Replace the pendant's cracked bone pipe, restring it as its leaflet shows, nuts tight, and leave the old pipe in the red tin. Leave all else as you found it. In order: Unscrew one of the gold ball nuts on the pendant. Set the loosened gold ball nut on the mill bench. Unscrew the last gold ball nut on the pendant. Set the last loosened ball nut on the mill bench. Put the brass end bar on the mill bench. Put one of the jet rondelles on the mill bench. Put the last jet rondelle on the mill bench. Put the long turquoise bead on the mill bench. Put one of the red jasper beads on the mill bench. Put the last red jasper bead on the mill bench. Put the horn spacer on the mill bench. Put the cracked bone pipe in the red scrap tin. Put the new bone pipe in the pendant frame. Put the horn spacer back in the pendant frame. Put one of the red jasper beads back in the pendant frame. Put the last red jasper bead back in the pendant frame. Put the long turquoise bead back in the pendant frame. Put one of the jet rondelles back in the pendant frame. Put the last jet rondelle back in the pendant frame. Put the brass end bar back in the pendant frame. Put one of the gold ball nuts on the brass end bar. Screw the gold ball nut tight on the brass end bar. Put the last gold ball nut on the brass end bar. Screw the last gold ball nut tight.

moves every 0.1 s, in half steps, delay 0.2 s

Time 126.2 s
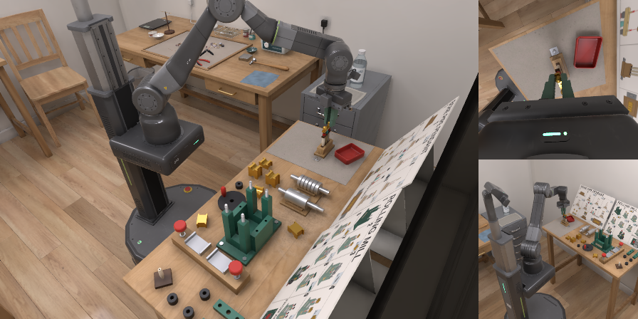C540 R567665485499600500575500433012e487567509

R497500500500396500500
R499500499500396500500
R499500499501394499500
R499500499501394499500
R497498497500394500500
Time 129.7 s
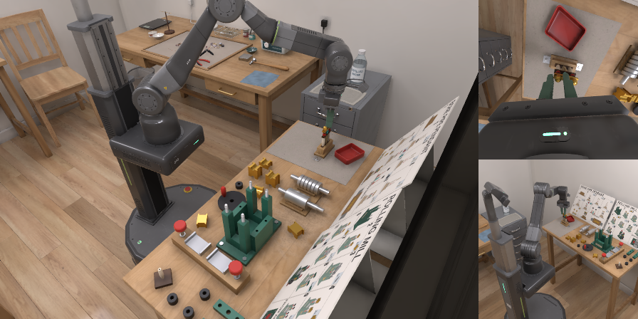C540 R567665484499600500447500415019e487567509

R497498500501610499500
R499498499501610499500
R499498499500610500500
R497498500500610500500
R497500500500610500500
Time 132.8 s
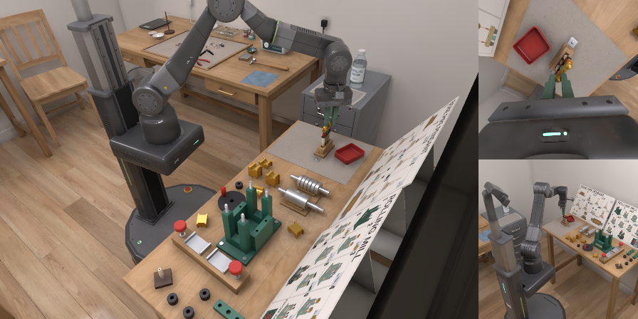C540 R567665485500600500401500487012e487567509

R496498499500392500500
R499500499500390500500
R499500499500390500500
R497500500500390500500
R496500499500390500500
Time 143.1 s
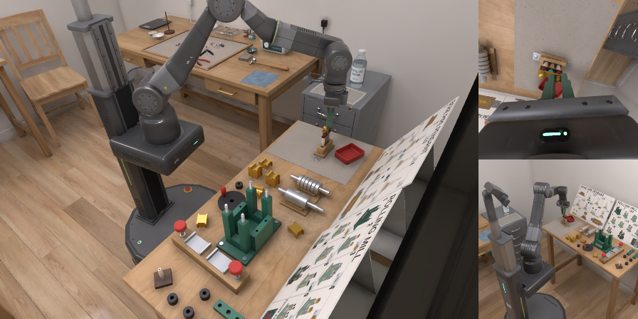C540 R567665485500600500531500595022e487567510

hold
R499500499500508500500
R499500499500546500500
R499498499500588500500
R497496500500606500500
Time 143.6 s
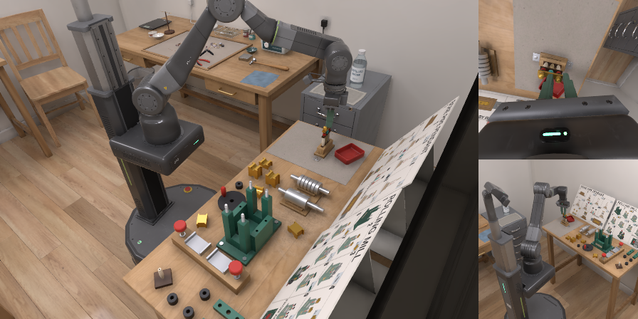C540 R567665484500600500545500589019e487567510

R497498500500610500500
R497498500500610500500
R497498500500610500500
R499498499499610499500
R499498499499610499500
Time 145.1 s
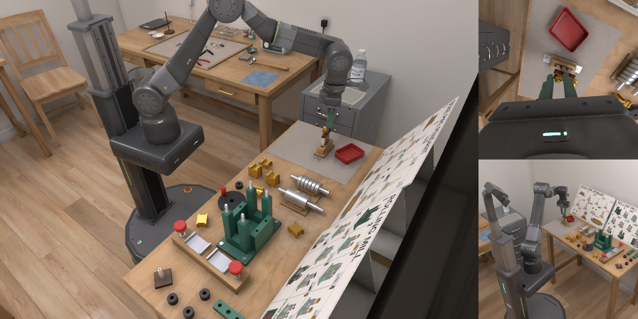C540 R567665484499600500466500406019e487567509

R499498499500610500500
R497498500500610500500
R497498500500610500500
R497498500500610500500
R499498499500610500500
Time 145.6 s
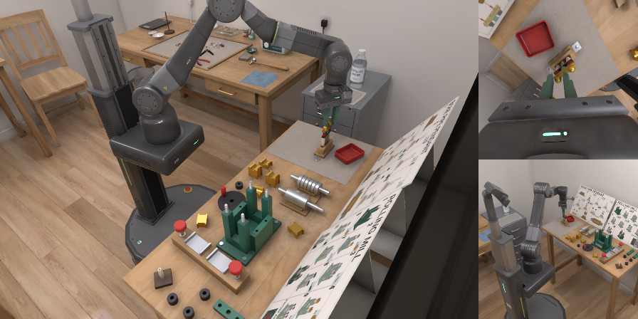C540 R567665485500600500402500483019e487567509

R499498499500610500500
R497498500500610500500
R497498500500610500500
R497498500499610499500
R499498499499602499500
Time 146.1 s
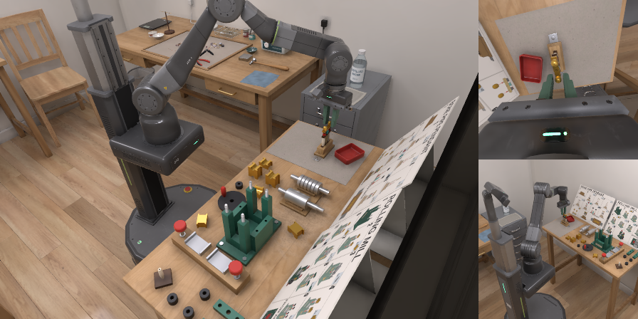C540 R567665485500600500436500577019e487567509

R497498500500562500500
R497498500500522500500
hold
hold
R499498499500498500481
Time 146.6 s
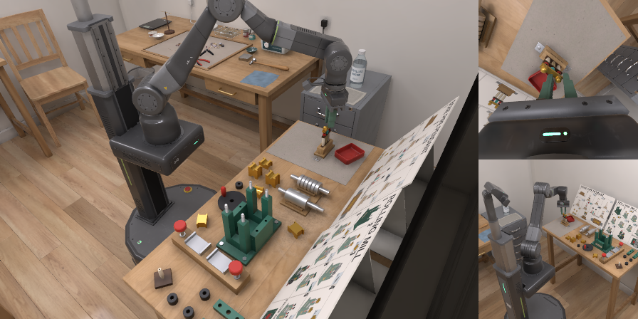C540 R567665485500600500491500600019e487567510

hold
hold
hold
hold
hold
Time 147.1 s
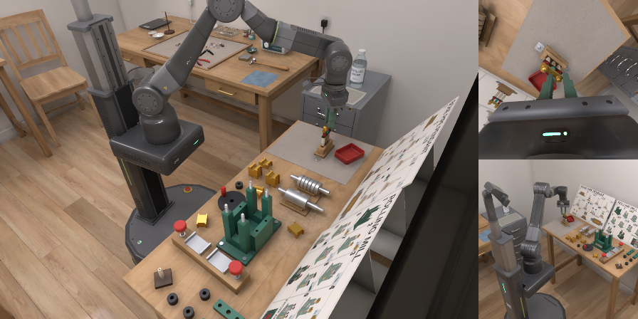C540 R567665484500600500490500599012e487567510

R497498500500494500500
R497498500500454500500
R497498500500412500500
R497498500500394500500
R497498500501390501500
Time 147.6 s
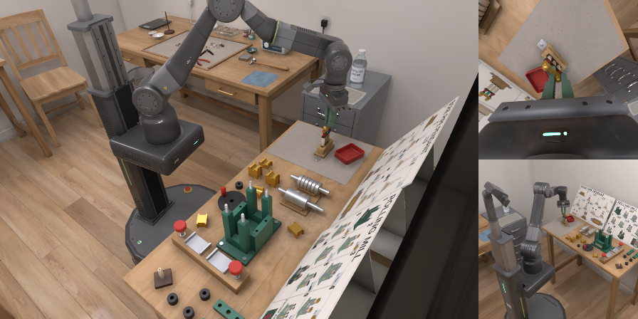C540 R567665485500600499457501590012e487567510

R496498499501390501500
R496498499500390500500
R497498500500390500500
R497500500501390501500
R497500500501390501500
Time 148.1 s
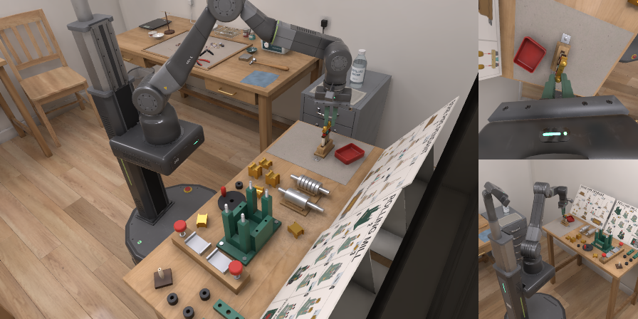C540 R567665485501600500402501518012e486567510

R497498500500390500500
R497498500500390500500
R499500499500390500500
R499500499500390500500
R497500500500390500500
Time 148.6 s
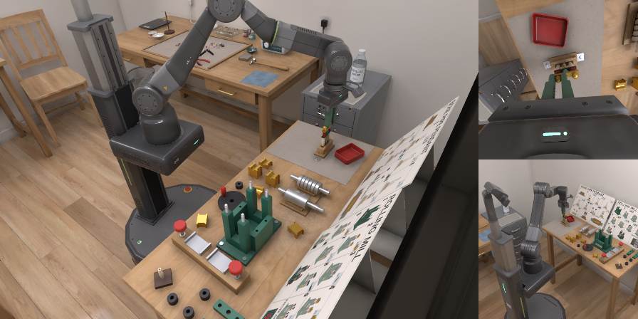C540 R567665485500600500444500417012e487567509

R497500500500390500500
R497500500500390500500
R496500499500390500500
R496500499500392500500
R497500500501392501500
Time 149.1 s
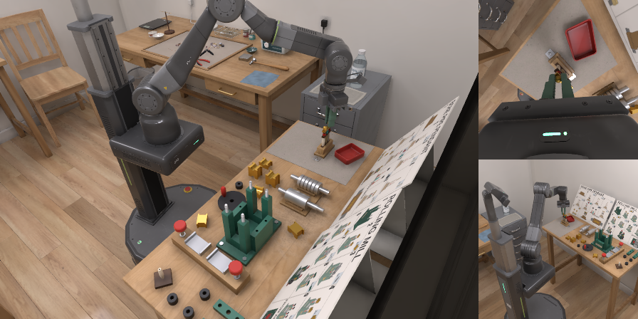C540 R567665485500600500543500410012e487567510

R499500499501390501500
R499500499500390500500
R496500499500390500500
R496500499501390499500
R497500500501390499500
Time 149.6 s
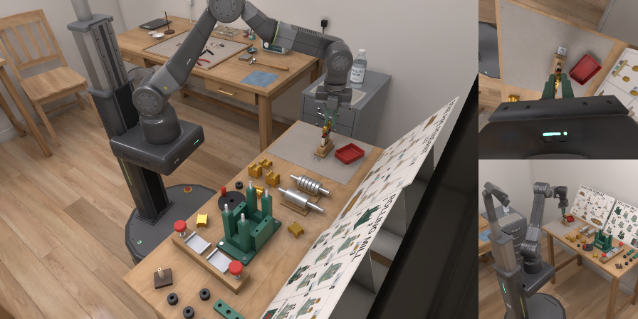C540 R567665485500600500600500492012e487567510

R499500499500390500500
R499500499500390500500
R499500499500390500500
R497500500501398499500
R497500500501436499500
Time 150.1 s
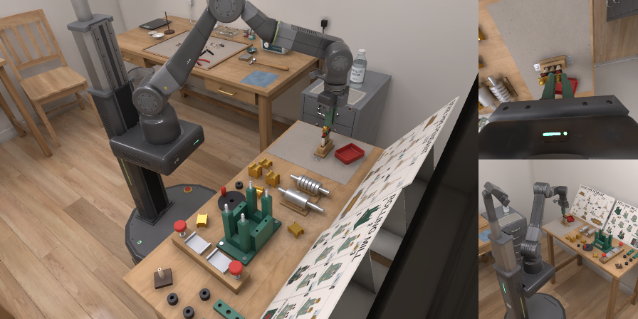C540 R567665485499600500557501582012e487567510

hold
hold
R499500499500500500500
hold
R497500497500502500510
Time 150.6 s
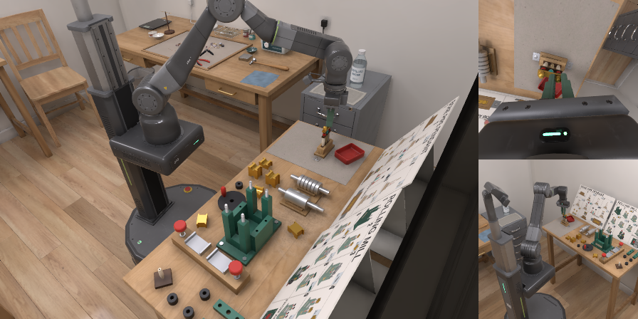C540 R567665485500600500531500595012e487567509

R496500499499502499508
hold
hold
R499500499
hold
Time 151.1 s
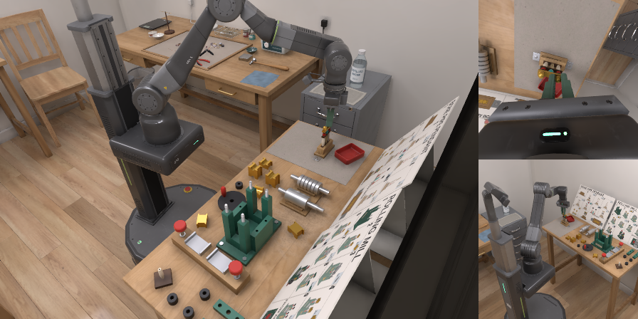C540 R567665485500600500531500595017e487567510

R497496500500508500500
R497496500500546500500
R497498500500586500500
R499500499500604500500
R499498499500608500500
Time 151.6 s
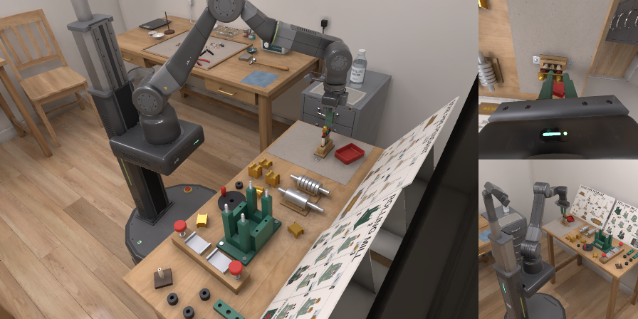C540 R567665485500600500553501585020e487567510

R497498500500610500500
R497498500500610500500
R497498500499608499500
R499498499499608499500
R497498500500608500500
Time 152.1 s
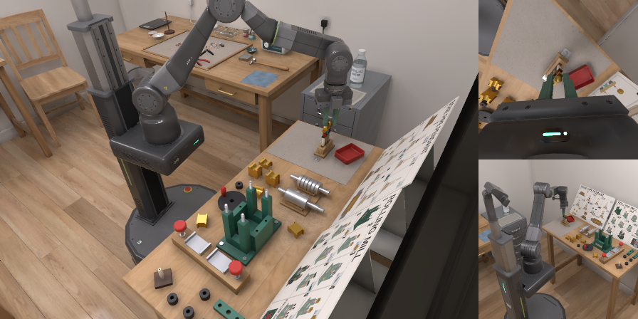C540 R567665484499600500600501498020e487567509

R497498500500608500500
R499498499500608500500
R499498499500608500500
R497498500500608500500
R497498500500610500500
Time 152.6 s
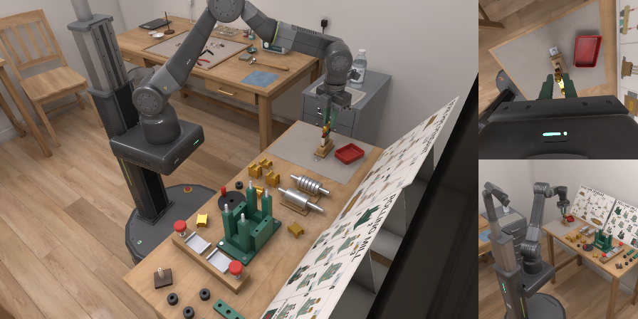C540 R567665484500600500550500413020e487567509

R497498500500610500500
R499498499500608500500
R497498500499608499500
R497498500499608499500
R497498500500608500500
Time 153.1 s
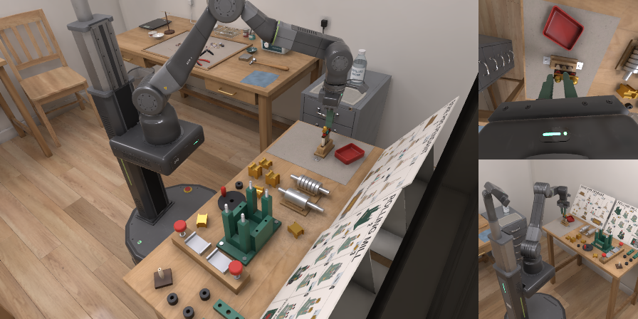C540 R567665484500600500450500413020e487567509

R499500499501608499500
R499500499501608499500
R497498500500608500500
R497498500500610500500
R497498500500610500500
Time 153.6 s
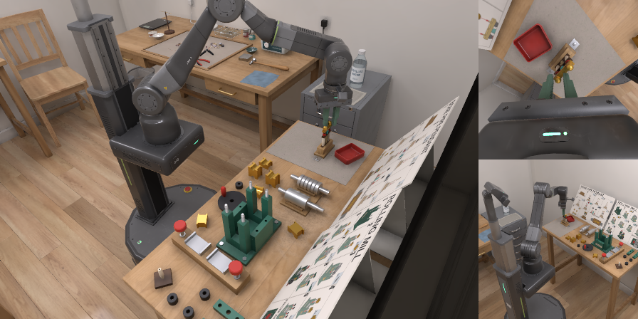C540 R567665484500600500400500498020e487567509

R497498500500608500500
R499498499500608500500
R499498499500608500500
R497498500499602499500
R497496500499570499500
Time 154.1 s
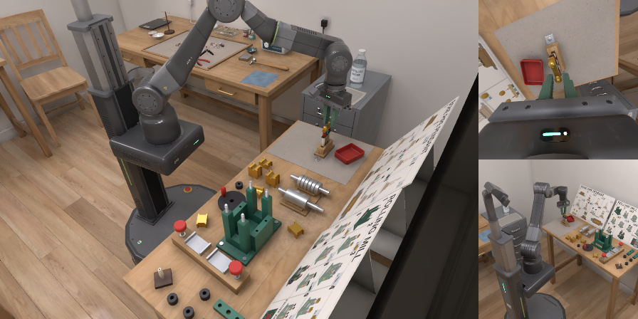C540 R567665484500600500456500590020e487567509

R497496500500534500500
R499496499500514500500
hold
R497498500
hold
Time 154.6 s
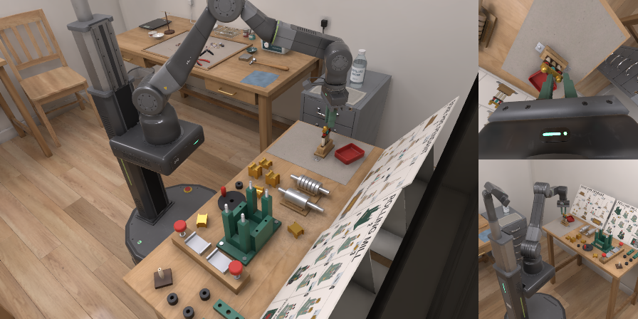C540 R567665484500600500490500600020e487567509

R497498500500498500481
hold
R499498499500500500500
hold
hold
hold
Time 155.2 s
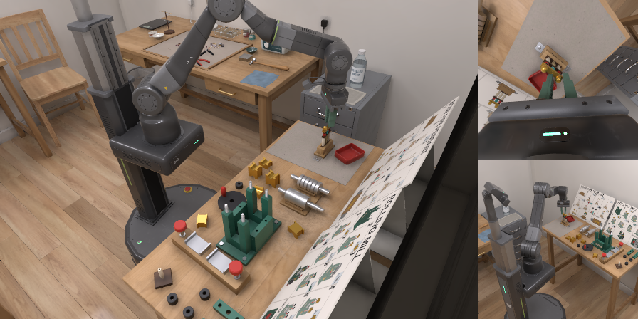C540 R567665484500600500490500599013e487567510

R497498500500494500500
R497498500500456500500
R497498500500418500500
R497498500501400499500
R497498500501398499500
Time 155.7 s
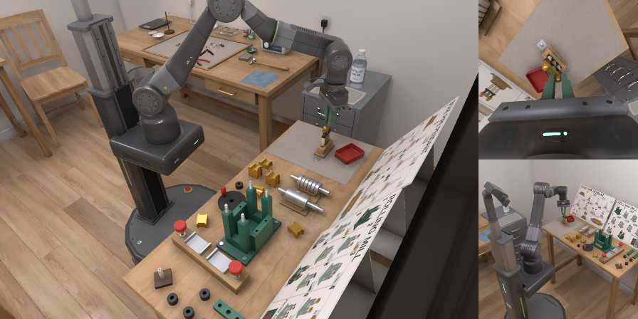C540 R567665484500600499459501591012e487567510

R497498500500398500500
R497498500500396500500
R497498500501396501500
R497498500501398501500
R497498500500398500500
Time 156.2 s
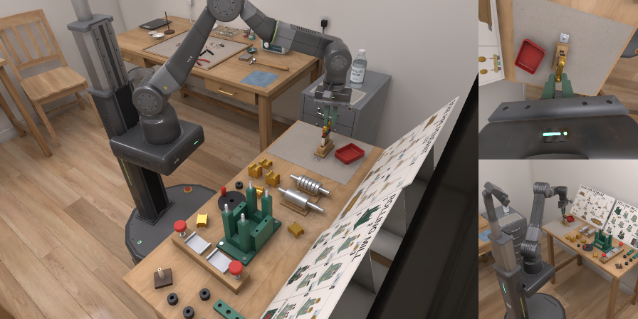C540 R567665484501600500401501516012e486567509

R497498500500396500500
R497498500500396500500
R497498500500398500500
R497500500500398500500
R499500499500396500500
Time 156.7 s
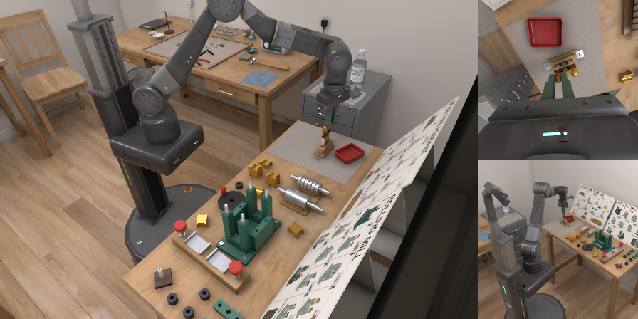C540 R567665485500600500425501434012e487567509

R499500499500396500500
R497500500500398500500
R497500500500398500500
R496500499500398500500
R497500497500396500500
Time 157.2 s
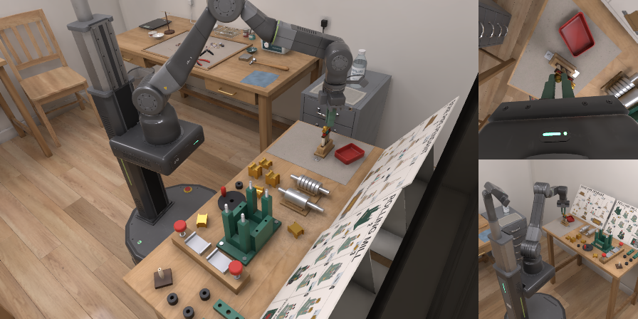C540 R567665485500600500523500403012e487567509

R499500499500396500500
R497500500500398500500
R497500500500398500500
R497500497500398500500
R499498499501402499500
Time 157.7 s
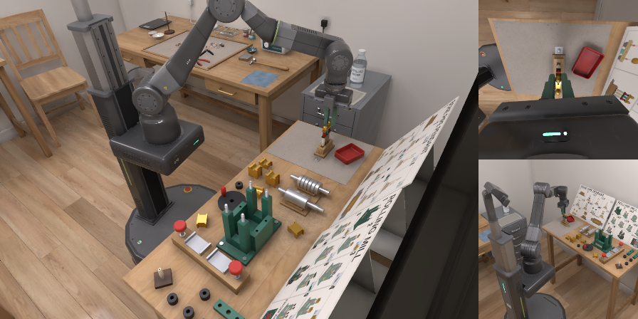C540 R567665485499600500590501456012e487567509

R497496500501424499500
R497494500499450499500
R497490500499466499500
R497488500500474500500
R497492497500484500500
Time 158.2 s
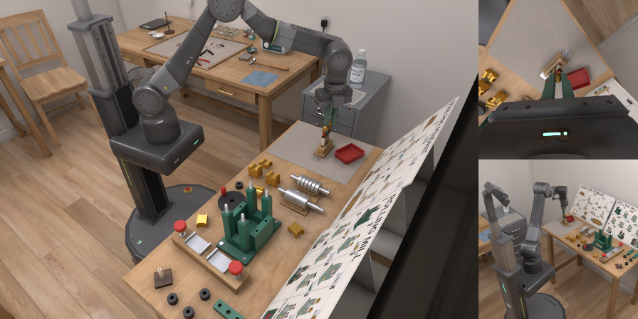C540 R567664485500600499596500527012e486566510

hold
hold
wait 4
R497494500
R497490500
R497486500
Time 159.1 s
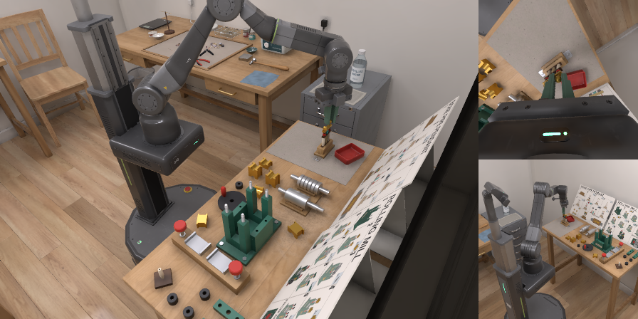C540 R567663484500600499594500534012e486566510

R496482499500502500500
R481478494500516500500
R467478489500534500500
R473486492500554500500
R483498495500566500500
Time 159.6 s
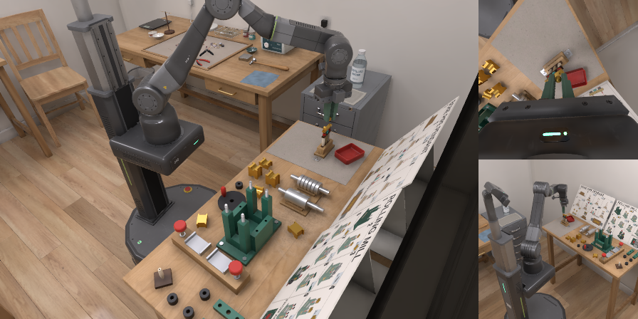C540 R565659484500600499596500529012e484564510

R461516487500558500500
R432530477500546500500
R419544474501538499500
R422560476500536500500
R434572478500538500500
